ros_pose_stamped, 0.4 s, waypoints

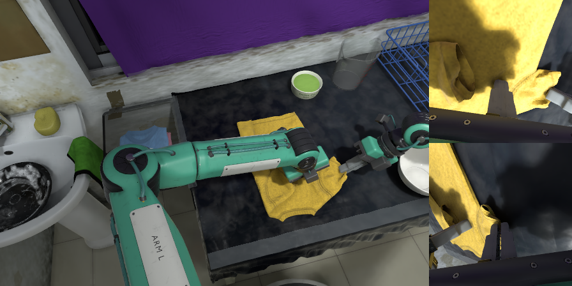R 480 -207 777, 7 60 -80, -18 -78 -60, 3. L 489 -102 770, 0 -34 -94, 3 -94 34, 0. Base. Camera 205 209 1536, 52 -9 -85, -25 -97 -6
right_pose: {position: {x: 0.4795, y: -0.2073, z: 0.7769}, orientation: {x: -0.942, y: 0.100, z: -0.006, w: 0.319}}
right_gripper: {position: 0.0034}
left_pose: {position: {x: 0.4886, y: -0.1018, z: 0.7704}, orientation: {x: 0.985, y: 0.013, z: -0.003, w: 0.172}}
left_gripper: {position: 0.0000}
base: {forward: 0.0000, left: 0.0000, turn_left: 0.000}

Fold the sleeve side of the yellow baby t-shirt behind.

right_pose: {position: {x: 0.4779, y: -0.2151, z: 0.7765}, orientation: {x: -0.924, y: 0.132, z: -0.007, w: 0.359}}
right_gripper: {position: 0.0014}
left_pose: {position: {x: 0.4885, y: -0.1018, z: 0.7679}, orientation: {x: 0.985, y: 0.015, z: -0.004, w: 0.170}}
base: {forward: 0.0000, left: 0.0001, turn_left: 0.000}
